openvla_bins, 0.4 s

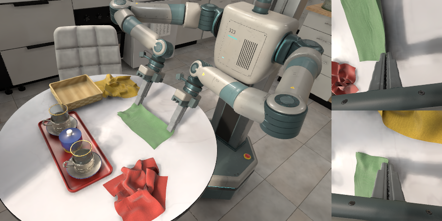R -123 -38 1028, -43 85 30, 59 1 81, 2. L 22 72 923, -43 85 30, 59 1 81, 2. Camera 1409, 11 -76 -64

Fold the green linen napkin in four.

128 128 128 128 128 128 36 128 128 128 129 127 129 36
